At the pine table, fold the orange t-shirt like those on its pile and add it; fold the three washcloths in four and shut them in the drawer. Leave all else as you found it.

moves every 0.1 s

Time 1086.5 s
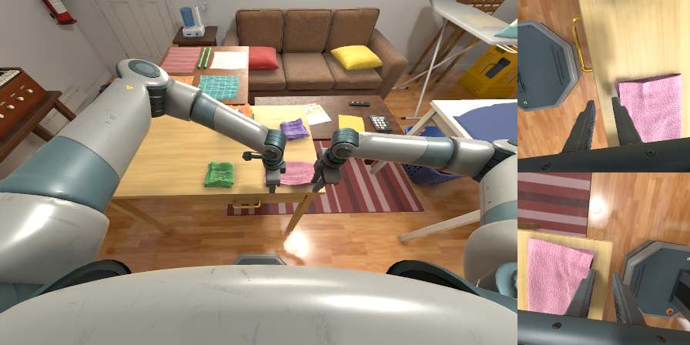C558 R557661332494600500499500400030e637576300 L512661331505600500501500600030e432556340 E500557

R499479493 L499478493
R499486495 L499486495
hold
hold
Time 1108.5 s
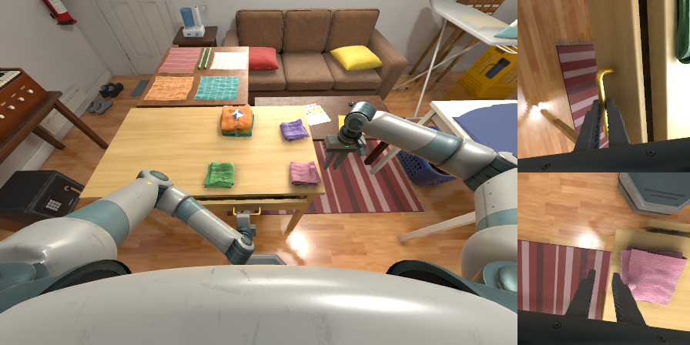C558 R575654352500600500400500501030e638583295 L484691312500574567498433574011e413620308 E500557

L499499469495501501500e504507495
L499499468495501501500e504508494
L499499468494501501500
L499499467494501501500
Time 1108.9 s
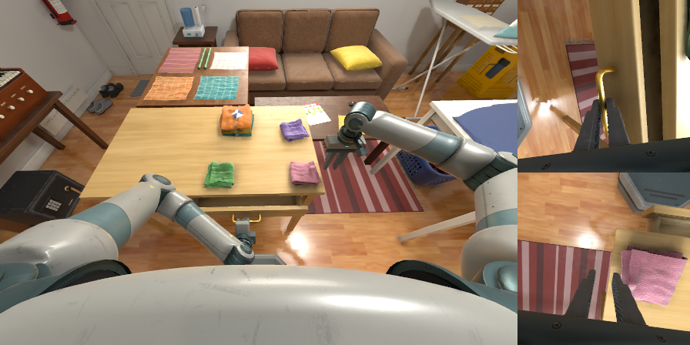C558 R575654352500600500400500501030e638583295 L484691304501577564498436577011e414623306 E500557

L499499467494501501500
L499500466494501501500
L499500467494501501500
L499500466494501501500e506509491
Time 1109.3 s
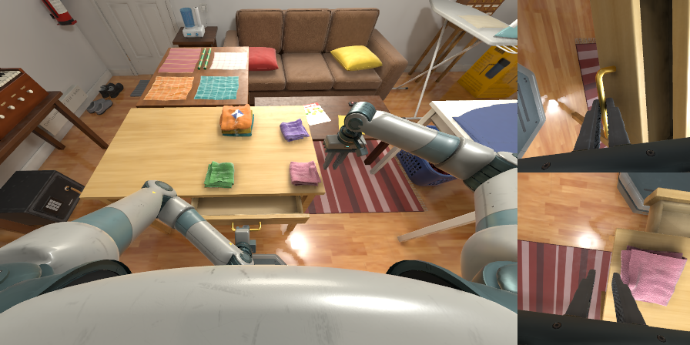C558 R575654352500600500400500501030e638583295 L485691296501580560498440580011e415627303 E500557

L499500467494501501500e507509492
L499500467494501501500e507509491
L499500469494501501500
L499500469494501501500
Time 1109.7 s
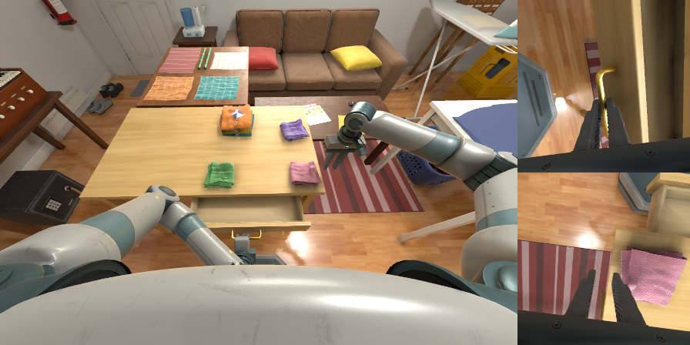C558 R575654352500600500400500500030e638583295 L485691288501582557498444582011e417630300 E500557

L499500470495501501500
L499500471495501501500
L499500473495501501500
L499500474495501501500
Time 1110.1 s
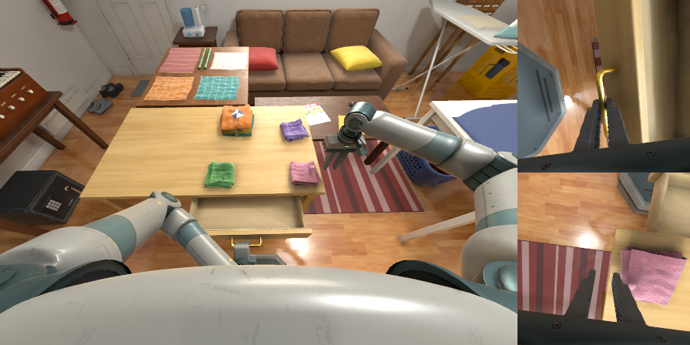C558 R575654352500600500400500501030e638583295 L485691279501585553498447585011e418633296 E500557

L499500476495501501500e499509486
L499500478e493512479
L499500480496501501500e488514473
L498500483e486514472
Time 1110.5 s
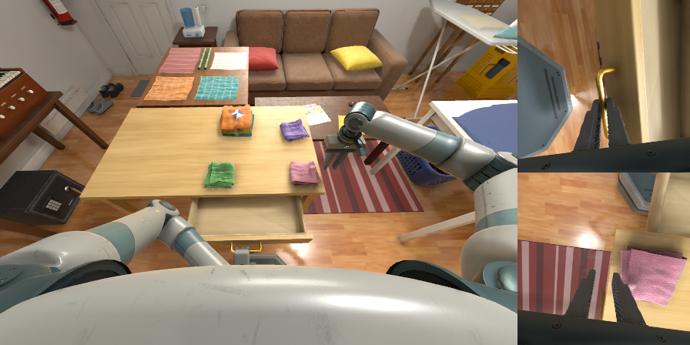C558 R575654352500600500400500500030e638583295 L485691274501586551498449586011e416637290 E500557

L498500487497501501500e490510479
hold
hold
hold
L498500492497501501500
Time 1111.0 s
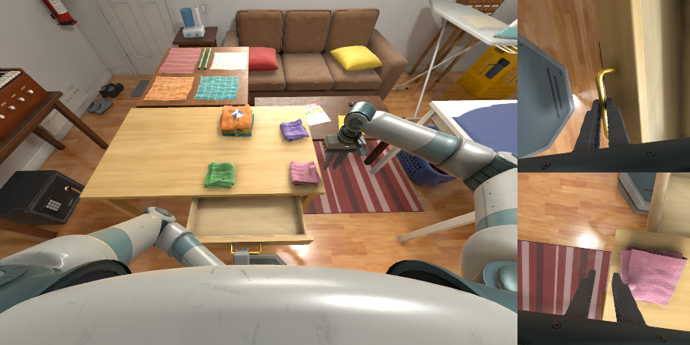C558 R575654352500600500400500501030e638583296 L485691273501587550498450587011e414639285 E500557

L498500489496501501500
L498500487495501501500
L498500485
hold
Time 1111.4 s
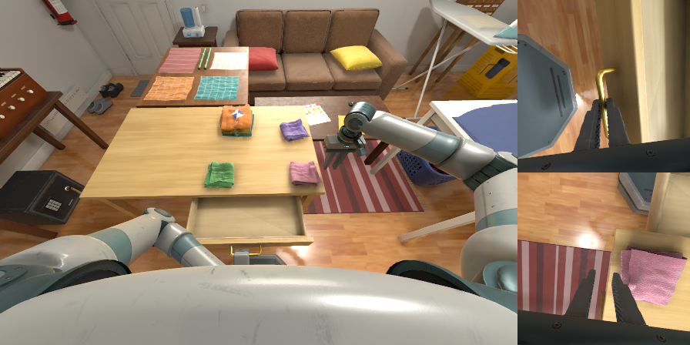C558 R575654352500600500400500501030e638583295 L485691271501588548498452588011e413639284 E500557

L498500489497501501500
L498500492
hold
hold
